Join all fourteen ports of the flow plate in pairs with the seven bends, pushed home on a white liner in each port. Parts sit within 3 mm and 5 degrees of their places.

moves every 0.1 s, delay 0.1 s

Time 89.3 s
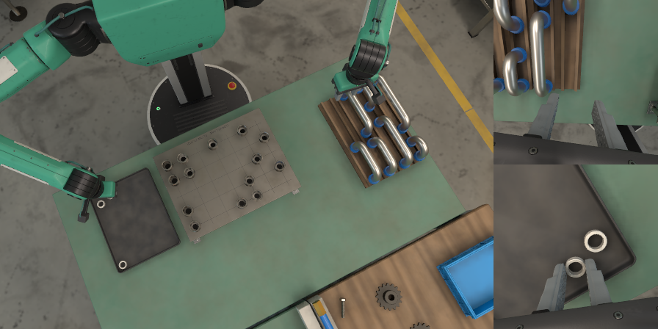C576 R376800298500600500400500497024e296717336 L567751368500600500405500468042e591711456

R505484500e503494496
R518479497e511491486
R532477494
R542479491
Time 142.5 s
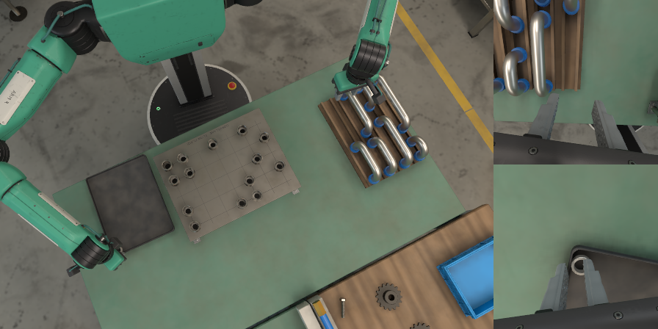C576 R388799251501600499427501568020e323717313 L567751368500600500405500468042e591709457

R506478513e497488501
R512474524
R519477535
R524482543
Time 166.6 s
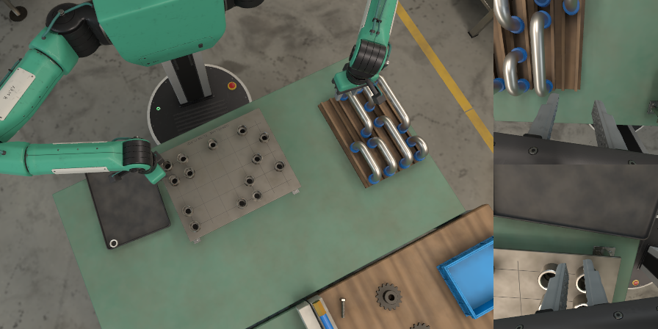C576 R423776314500600500434500575019e330705309 L567751368500600500405500468042e591711456

R511506517
R504505508
hold
hold
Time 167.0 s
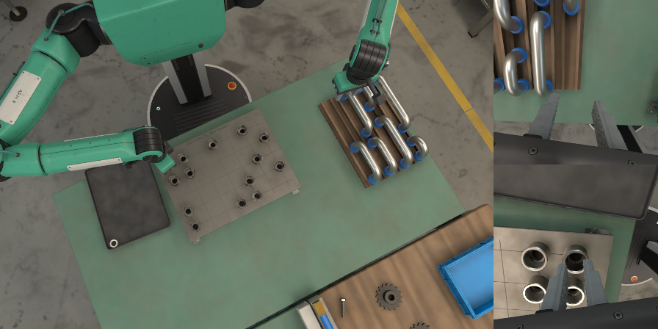C576 R427778320500600500434500575019e337706306 L567751368500600500405500468042e591711456

hold
R494499494500500500516 Le500494499
R488499486
R480500475
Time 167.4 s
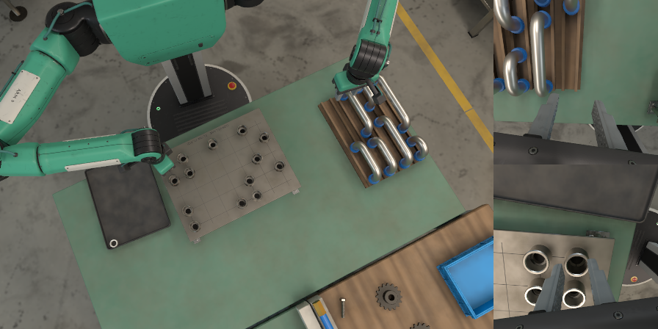C576 R426778318499600500434500575035e336706306 L567750368500600500405500468042e591710456

R472502465
R469505459
R468509458
R468511458e479502512
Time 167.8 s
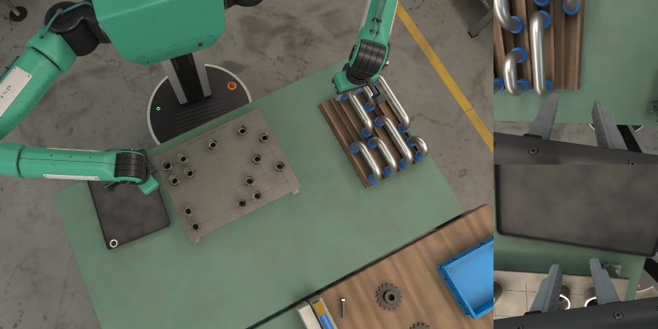C576 R415780302500600500434500575035e325707311 L567751368500600500405500468042e591709457

R469511459
R469511459
R469511458500500500500
R469511458
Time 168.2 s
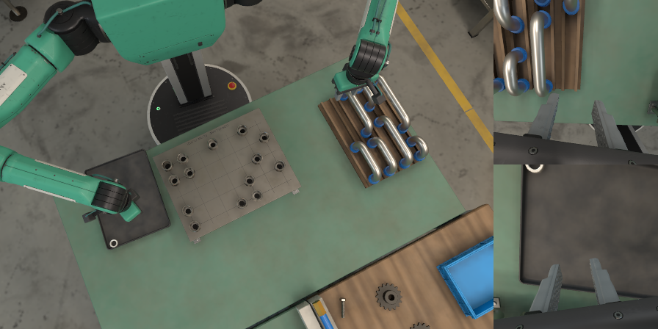C576 R401785284500600500434500575035e317709316 L567751368500600500405500468042e591709457

R469511459
R469510460
R472510462
R479508472
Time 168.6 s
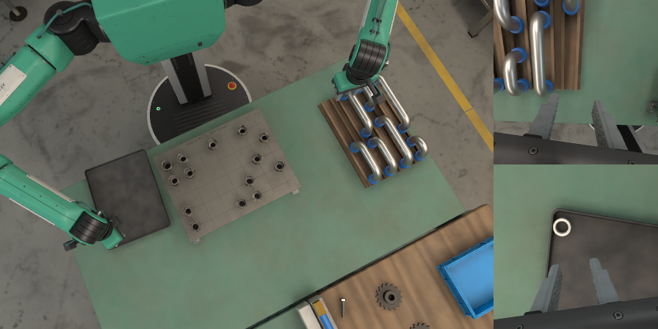C576 R388790265500600501434499575035e315712318 L567751368500600500405500468042e591709457

R487504483
R494501492
hold
hold
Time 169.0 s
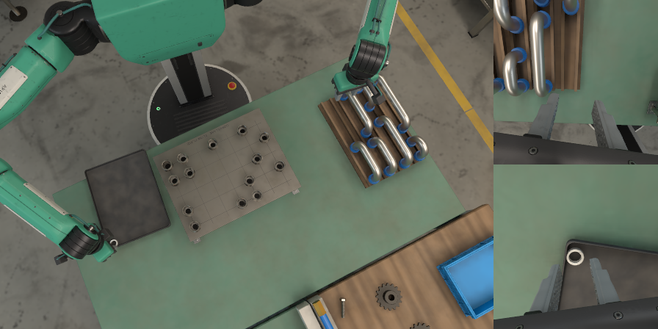C576 R383792258500600500434500575035e315713317 L567751368500600500405500468042e591709457

hold
hold
hold
R499508501e503499497
R499515500
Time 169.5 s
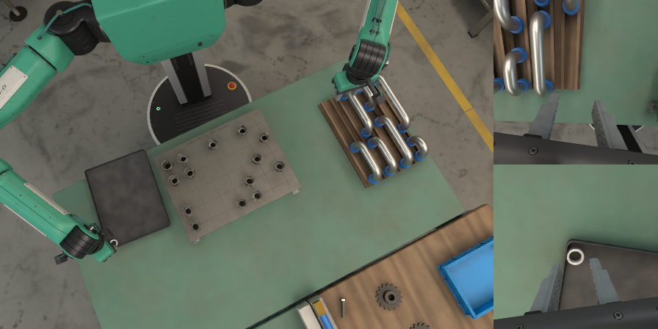C576 R383792258500600500434500575035e315713317 L567751368500600500405500468042e591709457

R499514500
R499510501
R499509501
R499507501
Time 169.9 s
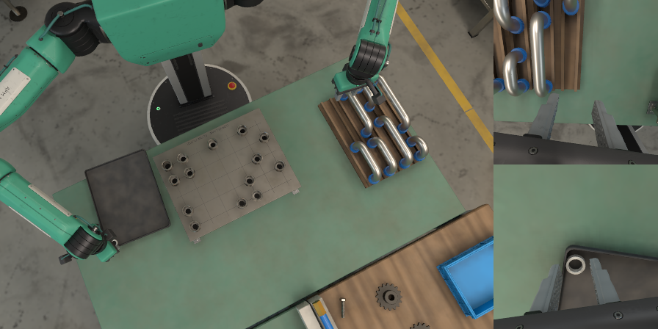C576 R383798258500600500434500575035e316714317 L567751368500600500405500468042e591710457

R499505501
hold
R499506501501500500484
hold
